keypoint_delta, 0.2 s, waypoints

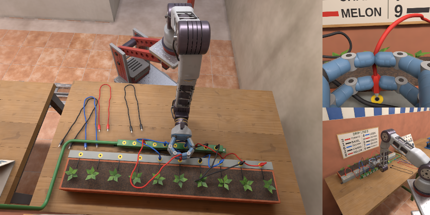R 93 811 210, -6 -1 -100, -100 1 6, 0, tips 19 -8 130, 18 5 129, -18 10 131, -18 -11 131. Base. Camera 939, 1 87 49, 100 -1 0

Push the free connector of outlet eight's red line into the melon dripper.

R500501503501502500501502500t500518486i500474478m500469475r500532475
